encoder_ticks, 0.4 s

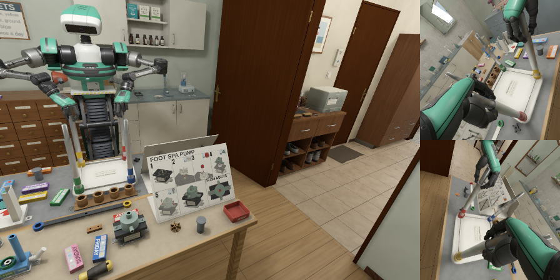R joints 69 56 -75 104 84 -54 -10, 485 -135 322, 0 0 -100, 58 82 0, 19, tips 14 29 125, 25 62 126, 6 64 125, -11 43 56, -22 42 51. L joints 81 52 -90 107 67 -51 25, 498 108 324, 0 1 -100, -81 59 0, 20, tips 15 -29 124, 25 -63 125, 6 -64 125, -10 -43 55, -22 -42 51. Torso joints 416. Base. Camera 1743 -40 772, -77 47 -44, 48 87 8
2836,2683,1198,3230,3006,1432,1933,19,14,29,125,25,62,126,6,64,125,-11,43,56,-22,42,51,2974,2640,1028,3268,2815,1468,2337,20,15,-29,124,25,-63,125,6,-64,125,-10,-43,55,-22,-42,51,416,0,0,2048

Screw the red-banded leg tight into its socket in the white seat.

2825,2650,1181,3361,2576,1255,2688,4,18,53,117,22,48,121,6,54,121,-11,43,56,-22,42,51,2942,2610,1082,3130,3162,1450,1739,5,16,-50,117,22,-52,122,6,-53,121,-11,-42,56,-22,-42,50,416,0,0,2048
